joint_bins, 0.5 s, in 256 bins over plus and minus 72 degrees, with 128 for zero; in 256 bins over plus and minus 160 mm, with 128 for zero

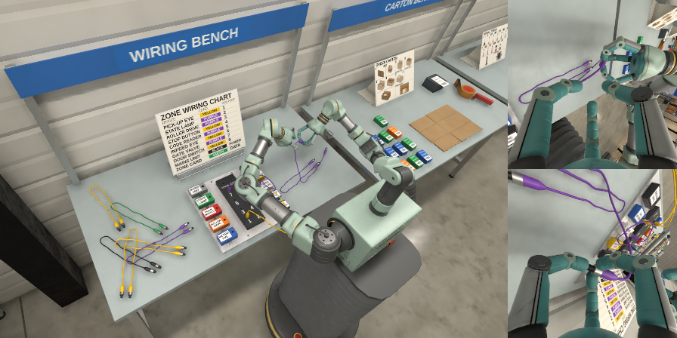R joints 61 36 -35 77 -130 122 81, 574 -197 147, 0 64 -77, 0 77 64, 13, tips 0 -14 130, 13 7 131, -13 7 131. L joints 82 14 -64 80 -109 88 -25, 557 -93 229, 0 -68 -74, 49 -64 59, 34, tips 0 25 147, 22 -13 147, -21 -13 146. Torso joints 373. Base. Camera -163 764 1332, 48 -42 -77, -58 -81 9

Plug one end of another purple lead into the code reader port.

128 128 128 128 128 128 128 0 128 128 128 128 128 128 128 128 128 121 122 131 121 134 115 92 62 128 128 128 128 128 128 128 128 128 128 128 128 128
